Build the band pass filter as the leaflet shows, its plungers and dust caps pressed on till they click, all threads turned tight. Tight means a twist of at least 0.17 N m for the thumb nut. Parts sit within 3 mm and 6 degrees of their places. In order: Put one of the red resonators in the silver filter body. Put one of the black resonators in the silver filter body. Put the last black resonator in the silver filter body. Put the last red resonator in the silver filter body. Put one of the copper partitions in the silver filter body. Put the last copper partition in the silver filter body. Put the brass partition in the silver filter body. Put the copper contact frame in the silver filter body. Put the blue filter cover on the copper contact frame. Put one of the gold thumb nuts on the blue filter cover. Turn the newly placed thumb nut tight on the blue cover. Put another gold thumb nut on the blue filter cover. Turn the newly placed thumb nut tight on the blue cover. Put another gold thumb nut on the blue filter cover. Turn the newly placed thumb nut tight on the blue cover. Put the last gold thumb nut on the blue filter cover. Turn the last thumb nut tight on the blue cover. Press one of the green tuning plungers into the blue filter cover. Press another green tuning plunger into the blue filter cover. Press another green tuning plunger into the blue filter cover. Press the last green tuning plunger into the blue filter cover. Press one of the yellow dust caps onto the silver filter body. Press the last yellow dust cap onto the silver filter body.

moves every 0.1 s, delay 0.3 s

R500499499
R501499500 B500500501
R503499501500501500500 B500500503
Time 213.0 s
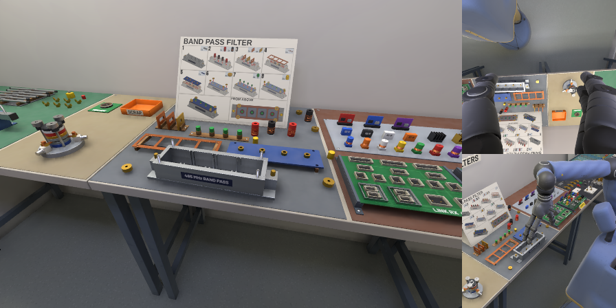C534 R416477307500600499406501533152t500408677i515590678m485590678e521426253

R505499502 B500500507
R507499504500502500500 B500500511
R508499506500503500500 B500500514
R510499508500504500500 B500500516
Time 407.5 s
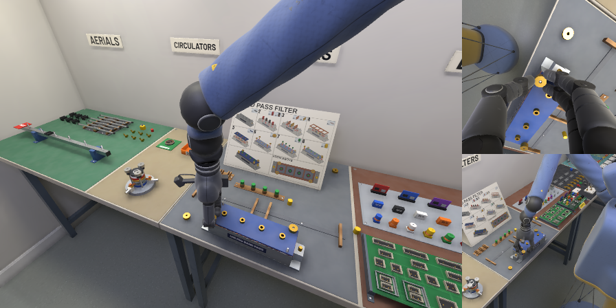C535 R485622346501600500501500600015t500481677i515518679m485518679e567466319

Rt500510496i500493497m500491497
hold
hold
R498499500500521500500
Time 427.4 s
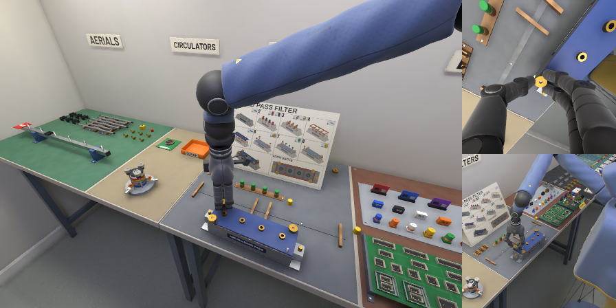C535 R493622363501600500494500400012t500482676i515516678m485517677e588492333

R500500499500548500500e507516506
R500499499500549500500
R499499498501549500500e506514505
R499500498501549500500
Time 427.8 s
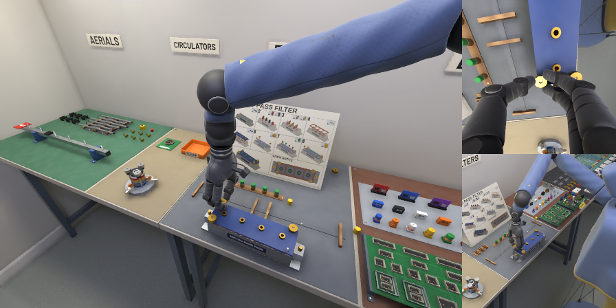C535 R493622363501600500423501437012t500482676i515516678m485517677e591499335

R499499498500550500500e504515505
R499499498500549500500
R499500498500549500500e503513504
R499499498500549500500
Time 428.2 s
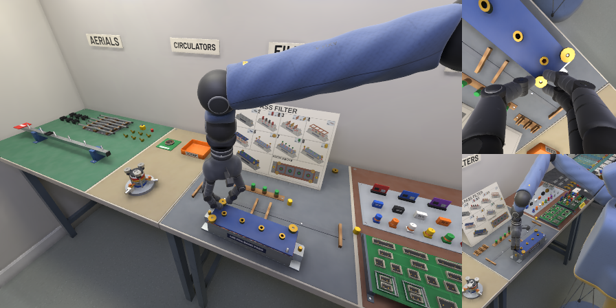C535 R493622362501600500400501496012t500482676i515516678m485517677e593505337

R498499498500549500500
R498500499500549500500e502513504
R498499499500538500500t500506498i500496499m500495499
R499499499501519499500t500501500i500500501m500500501
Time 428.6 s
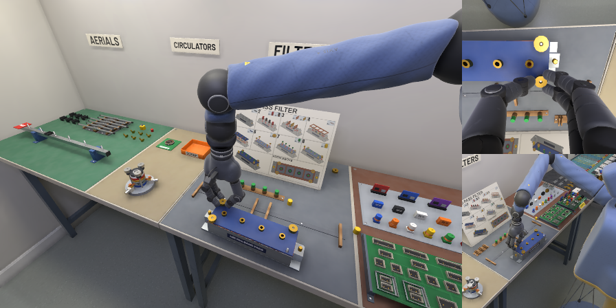C535 R493622362501600500423501564012t500482676i515516678m485517677e595511339

Rt500499500i500502500m500501500
Rt500498500i500502500m500502500
Rm500502499
hold
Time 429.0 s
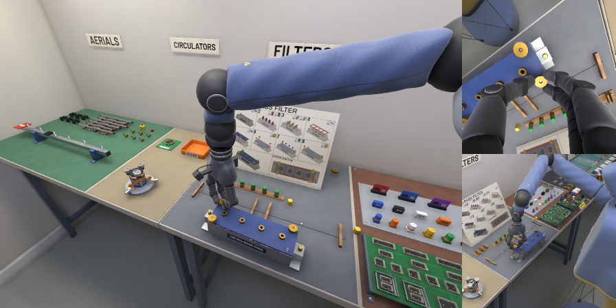C535 R493622361501600501450500586015t500481677i515517678m485519678e595512339

hold
Ri500501499m500499500
Rm500499500
Ri500500499
hold
hold
Ri500499500
hold
R498499499
Ri500498500
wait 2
R499497500500480500500
R499495500499460500500
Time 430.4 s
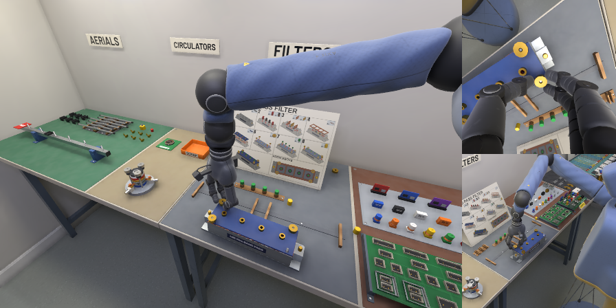C535 R493622361501600501449500586018t500479676i515520678m485520678e595512339

R500494501499452500500e499486495
R500496501500451500500t500499500i500501500e498485495
R499497500500451500500i500502500m500501500e498486495
R499498500500450499500
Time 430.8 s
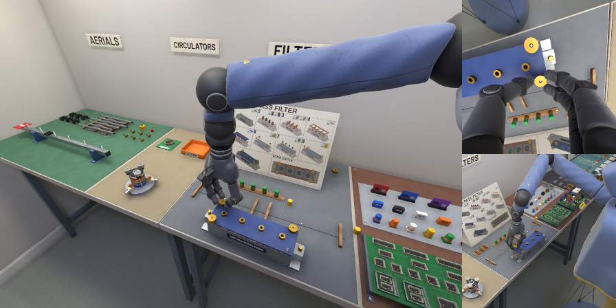C535 R493621362501600500411501546017t500479676i515519678m485520677e594508338

R498499501500451500500t500499500
R498499501500451500500
R499499501500451500500e495486495
R498499500500450499500
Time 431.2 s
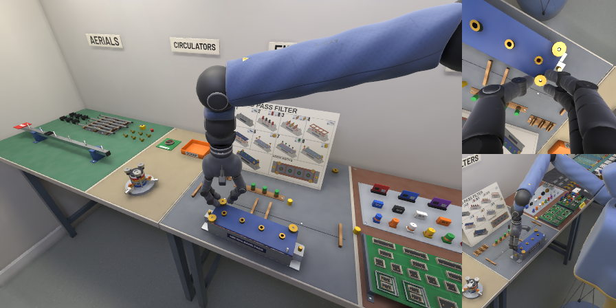C535 R493620362501600500401501483020t500478677i515520678m485520678e593502336

R497499500500451499500
R497499500500451500500
R498498500500451500500e495487495
R499499499500450500500
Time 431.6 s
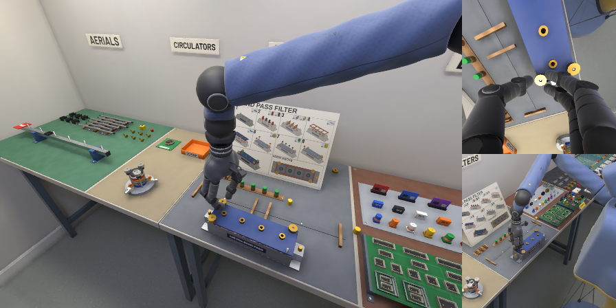C535 R493621363501600500438501422020t500478677i515521678m485521678e590496334

R497499499500450500500e492485494
R498499500500451499500
R498499499500451499500
R498499498499451500500e492487494
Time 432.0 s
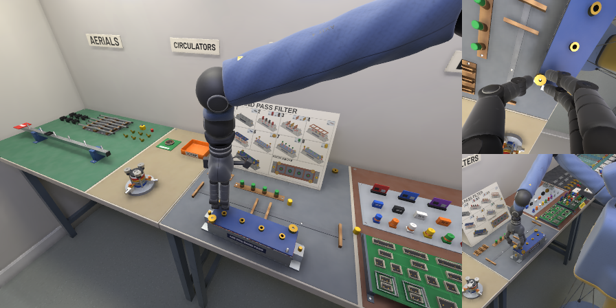C535 R492621363501600500507500400020t500478677i515521678m485521678e587490332

R497499498499451500500
R498499499500452500500
R498499498500451500500e491486493
R499499498500450500500
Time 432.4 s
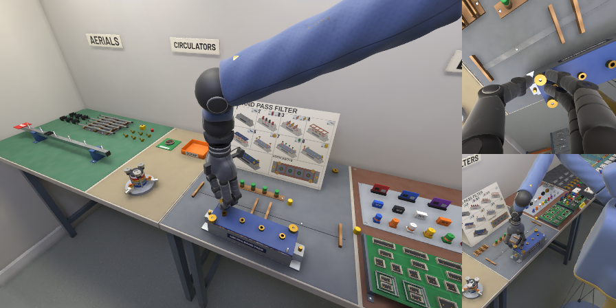C535 R492621363501600500572499430020t500478677i515521678m485521678e583483329

R498498498500449500500
R499499498500449500500e488485492
R499499498500448500500
R500500499500449500500
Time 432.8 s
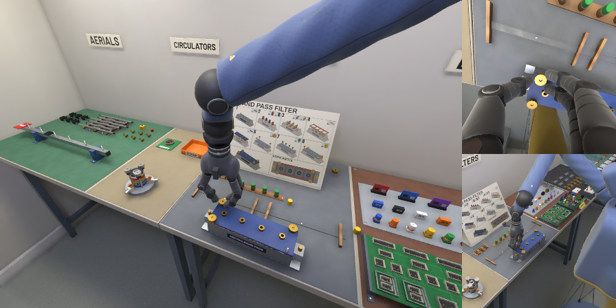C535 R492621362501600500600499507020t500478677i515521678m485521678e578477325

R500501499500449499500e486487492
R500502499500449499500
R499504498499448500500e484488492
R499503498499460500500t500505500i500496500m500496500e489492495
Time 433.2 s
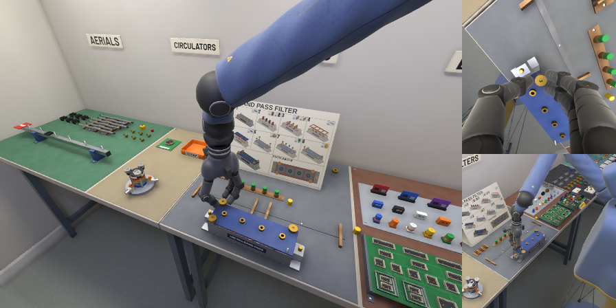C535 R492621362501600500574499567020t500478677i515521678m485521678e572470321

R500501499500481500500m500501500
Rt500505500i500496500
R499499499500500500500t500501500i500500499m500499500
Rt500506497i500496498m500495499
